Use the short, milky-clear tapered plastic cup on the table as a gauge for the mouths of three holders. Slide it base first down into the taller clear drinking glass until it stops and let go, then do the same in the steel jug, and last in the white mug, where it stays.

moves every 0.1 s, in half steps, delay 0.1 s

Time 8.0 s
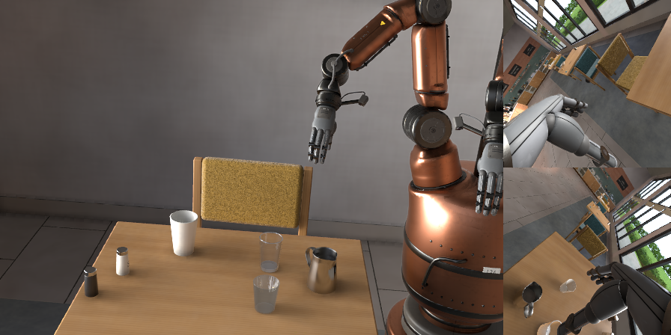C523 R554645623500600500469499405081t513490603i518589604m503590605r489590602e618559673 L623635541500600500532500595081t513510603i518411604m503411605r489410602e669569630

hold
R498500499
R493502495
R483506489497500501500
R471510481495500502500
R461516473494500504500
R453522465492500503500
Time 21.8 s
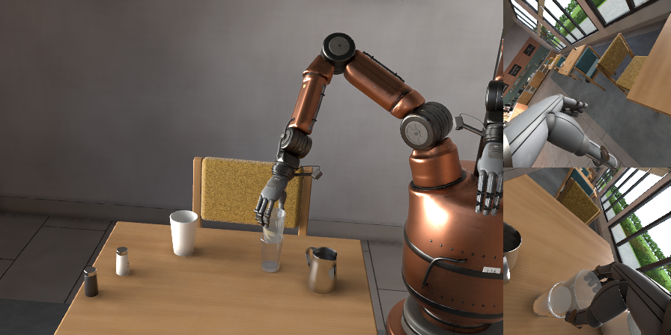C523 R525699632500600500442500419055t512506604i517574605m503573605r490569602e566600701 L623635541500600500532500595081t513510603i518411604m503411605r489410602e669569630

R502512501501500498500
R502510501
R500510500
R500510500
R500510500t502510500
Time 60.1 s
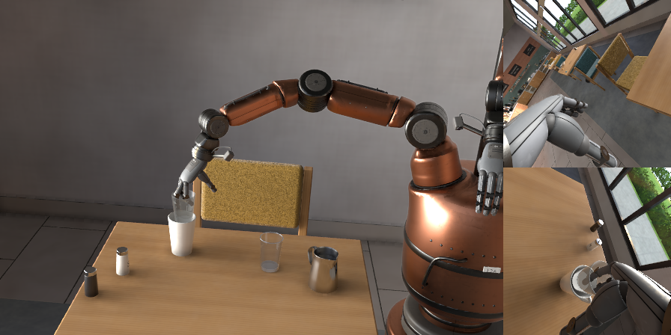C523 R473694650525596514416529454081t508488602i516564605m506603603r490565603e550623682 L623635541500600500532500595081t513510603i518411604m503411605r489410602e669569630

R499512502499500497500m498509495
R497530503498500493500i500494499m494509495
R495544502497500490500m494509495
R496550500497500490500m494509495
R497550501m494509495
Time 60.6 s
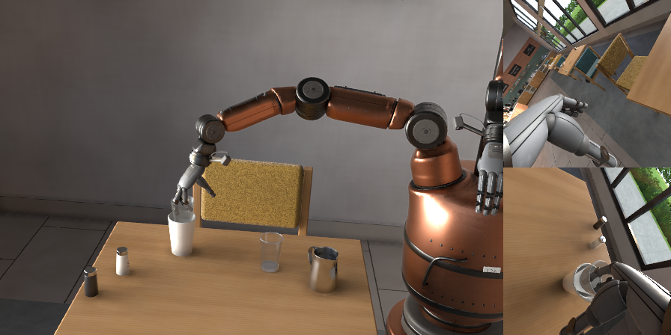C523 R472699650530595512417532454081t508488602i516565605m504603603r491564602e549629680 L623635541500600500532500595081t513510603i518411604m503411605r489410602e669569630

R500546500
R502540501m498509495r500498500
R502532501i501491499m502509495
R500518500m505509495
R500506500m506509495
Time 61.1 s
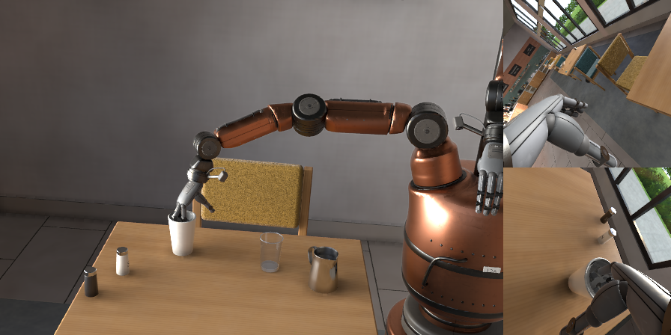C523 R472711650532594512418533453081t508488602i516566605m501604603r491564602e548639676 L623635541500600500532500595081t513510603i518411604m503411605r489410602e669569630

Rm506509495r500497500
Ri500492499
Rm500509495
R500502500m495509495r500495499
R500506500i500493499m494509495
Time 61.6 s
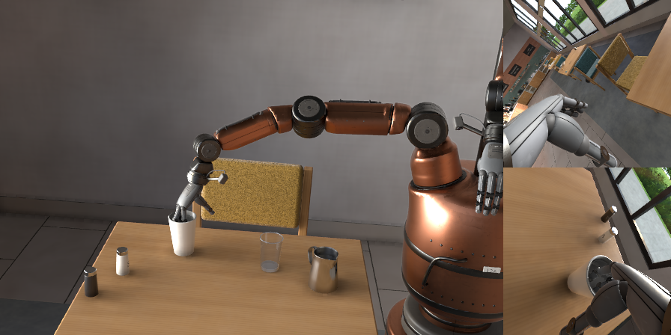C523 R472712650531594512418533454081t508488602i517564605m508604603r491565602e548640676 L623635541500600500532500595081t513510603i518411604m503411605r489410602e669569630

R502510501m494509495
R502510501m493509495r500497500
R500510500
R500510500m496509495
R500510500m499509495r500498500
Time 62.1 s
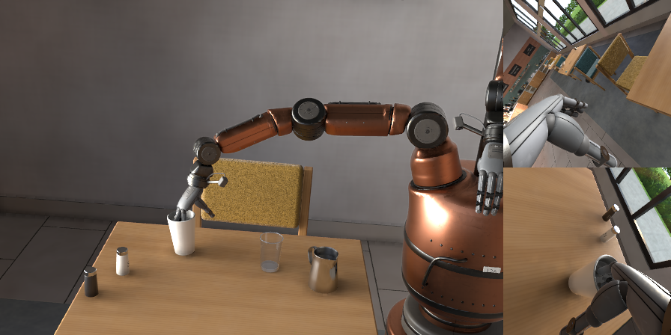C523 R472715650532594512418533453081t508488602i516565605m501604603r491563602e548642675 L623635541500600500532500595081t513510603i518411604m503411605r489410602e669569630

R502498501m502509495
R502498501m505509495
Rm506509495
Rm506509495
Rm503509495
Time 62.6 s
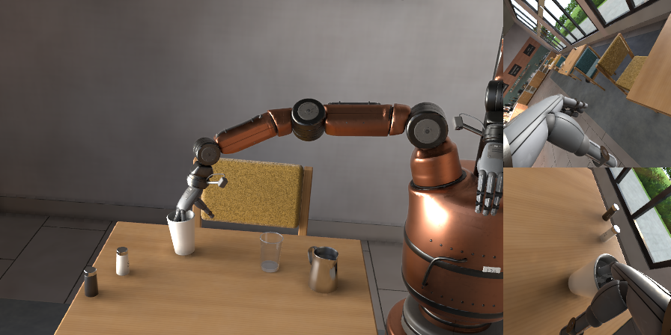C523 R471715650531594512418533454081t508488602i516564605m505604604r491564602e548642675 L623635541500600500532500595081t513510603i518411604m503411605r489410602e669569630

Rm500509495
Ri500495499m498507496
Ri500498500m499502499r500499500
Rt500499500i500501500m501500500r500501500
Rt500497499i500503500m501500500r500504500
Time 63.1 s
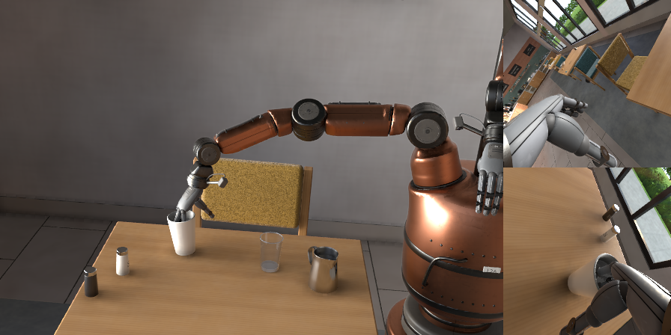C523 R472715650531594512418533453081t508488602i516564605m506603604r491564603e548642675 L623635541500600500532500595081t513510603i518411604m503411605r489410602e669569630

Rt500496499i500505500r500506500
Rt502499500i500520500m498494501r500520500
Rt503502501i501520500m497489501r499522499
Rt504503502m496487501r499517499
Ri501508498m497490500r499508499
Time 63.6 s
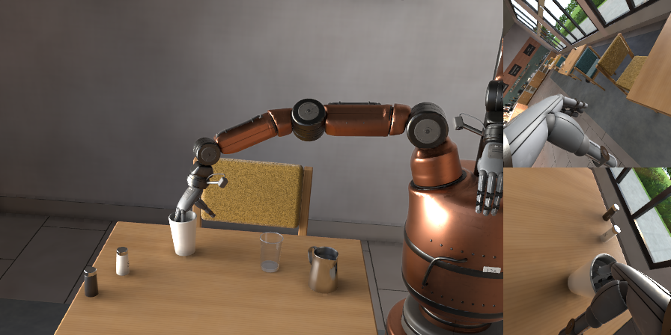C523 R472715650532594512418533453081t510486602i516581606m506597605r491582603e548642675 L623635541500600500532500595081t513510603i518411604m503411605r489410602e669569630

Rt502502501m499497500r499504500
hold
Rm500502500
R500496500r499501499
R500484500
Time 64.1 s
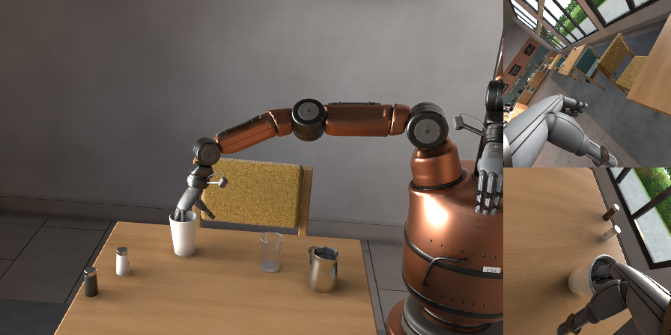C523 R472715650532594512418533453081t513489603i517589604m503589605r490591602e548642675 L623635541500600500532500595081t513510603i518411604m503411605r489410602e669569630

R500468500
R499444502
R499424502
R502412501r500499500
R506408502
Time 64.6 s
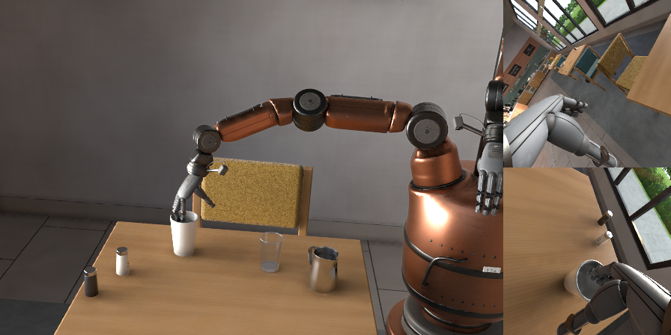C523 R472701650531594512418533454081t513489603i517589604m503590605r489591601e548630678 L623635541500600500532500595081t513510603i518411604m503411605r489410602e669569630

R518412509
R532424518
R538446523e528438549
R539472521e525454541
R525490514
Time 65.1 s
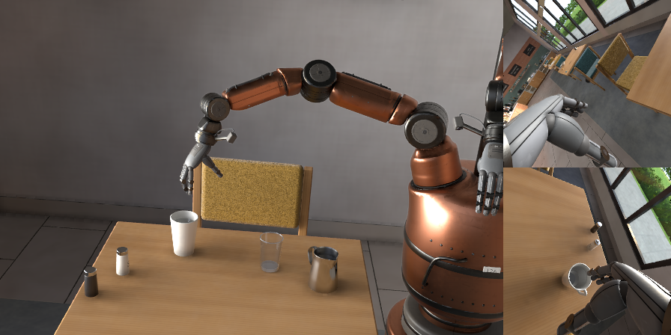C523 R478683654531594512418533454081t513489603i517589604m503590605r489590602e553615686 L623635541500600500532500595081t513510603i518411604m503411605r489410602e669569630

hold
hold
hold
R500498500
hold
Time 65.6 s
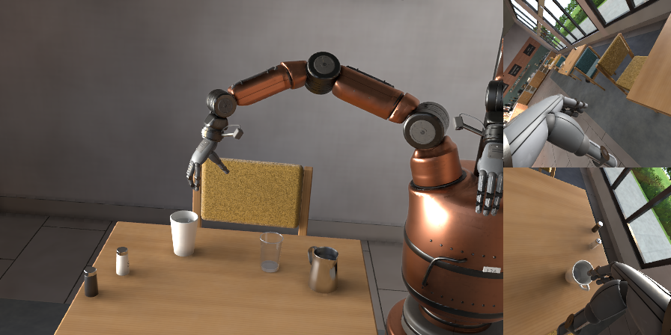C523 R481681655532594512418533454081t513489603i517589604m503590605r489590602e555611689 L623635541500600500532500595081t513510603i518411604m503411605r489410602e669569630

hold
hold
hold
hold
hold
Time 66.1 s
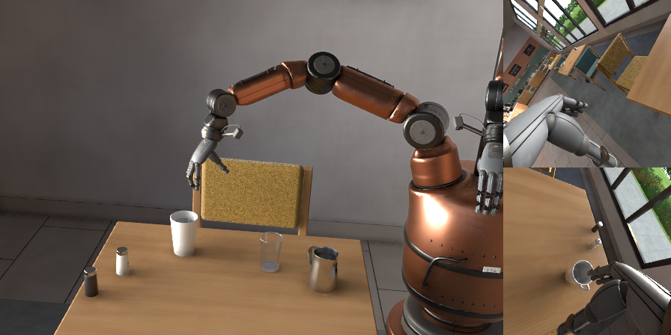C523 R481681655532594512418533454081t513489603i517589604m503590605r489590602e555611689 L623635541500600500532500595081t513510603i518411604m503411605r489410602e669569630

hold
hold
hold
hold
hold
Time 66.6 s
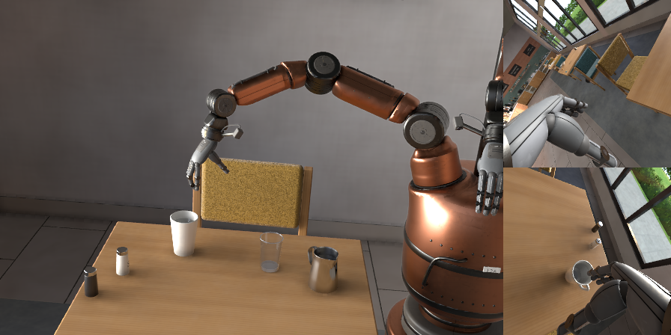C523 R481681655532594512418533454081t513489603i517589604m503590605r489590602e555611689 L623635541500600500532500595081t513510603i518411604m503411605r489410602e669569630

done
